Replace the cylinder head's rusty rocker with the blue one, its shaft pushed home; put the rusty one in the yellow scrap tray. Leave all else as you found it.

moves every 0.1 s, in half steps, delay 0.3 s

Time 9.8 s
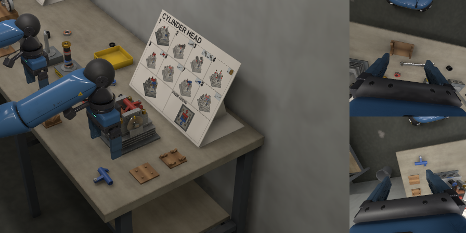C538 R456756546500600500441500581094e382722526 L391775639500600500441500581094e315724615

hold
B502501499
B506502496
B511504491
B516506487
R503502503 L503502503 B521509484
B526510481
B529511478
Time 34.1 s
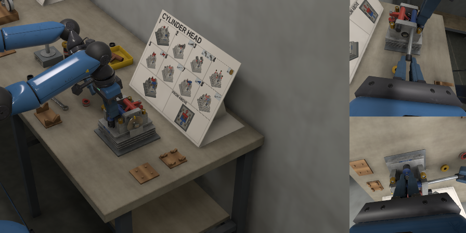C538 R454777609511599510442499582010e383728556 L439780641543566438418500443014e340729648

L503494490502500502500
L510496483
L518498474
L523498465
L528498458
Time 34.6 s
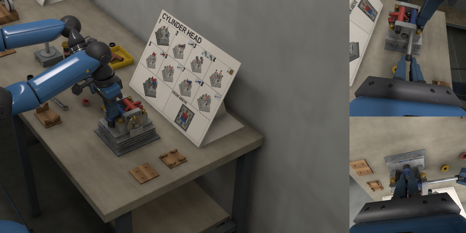C538 R454777609511599510442499582010e383728556 L440778639541571442418500443014e341729647

L528500458
L523500463
L518500472
L513500480
L510500483
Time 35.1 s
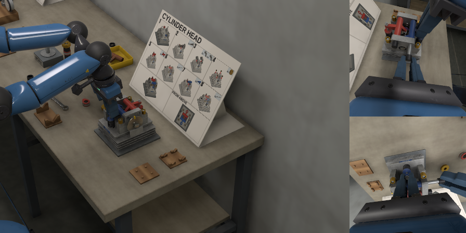C538 R454777608512599510442499582010e383728556 L447778629541570442418500443014e346728646

L510500483
L508500485
L505500491
L505500493
hold
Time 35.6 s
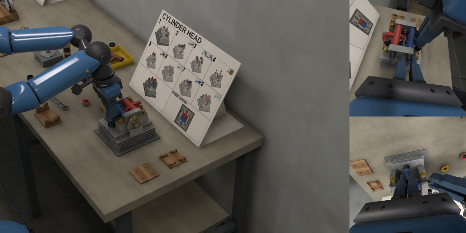C538 R454777609512599509442499582010e383728556 L450778624541570442418500443014e348727645

hold
L503500494
R500500500500500500516 L500500498500500500514
hold
hold
hold
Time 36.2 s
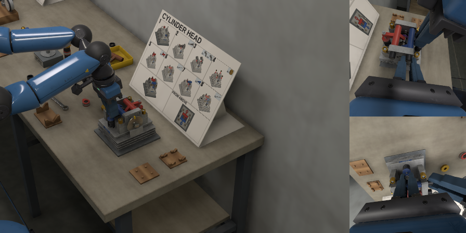C538 R454777609512599509443499582010e383728556 L450778624541571442418500443014e348727645

R500498500 L500498502
R498488500 L495492507
R496476497 L490482515
R489460492 L482470524
R480446485 L477458533
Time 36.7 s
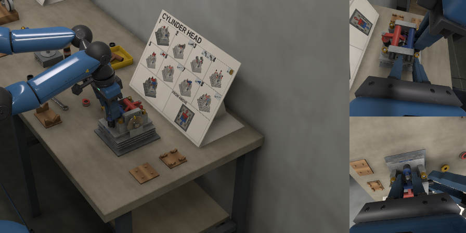C538 R454776608512599509443499582026e383728556 L450778624540571442418500443028e348727645

R473442480502500498500 L473454536
R467448477 L473456536
R473464480500500498500 L480466527500502500500
R484478488 L488478516
R493490495 L495490509
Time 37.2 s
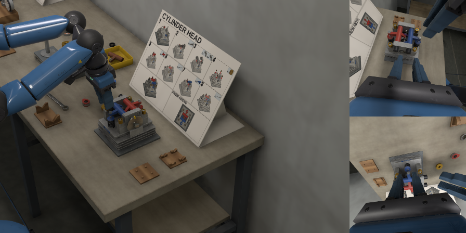C538 R448762604513599511443499582026e380729553 L444766633541570442418500443028e343728646

hold
hold
hold
hold
hold
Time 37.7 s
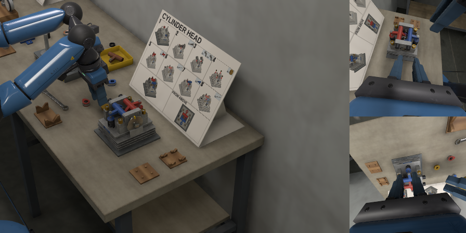C538 R446759603513599510443499582026e378730552 L442764636540571442418500443028e342728647

hold
hold
hold
hold
hold
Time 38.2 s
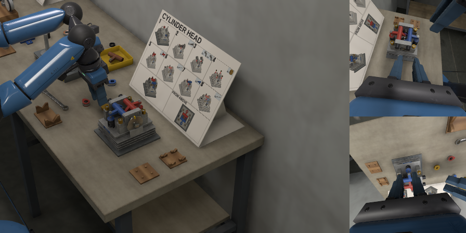C538 R446759603513599510443499582026e378730552 L442764636540571442417500443028e342728647

hold
hold
hold
hold
hold
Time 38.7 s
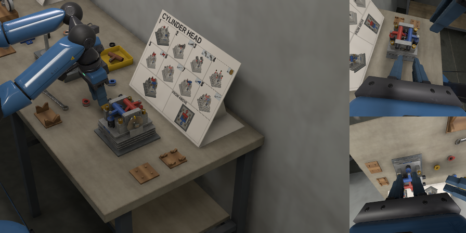C538 R446759603513599510443499582026e378730552 L442764636540571442417500443028e342728647

done
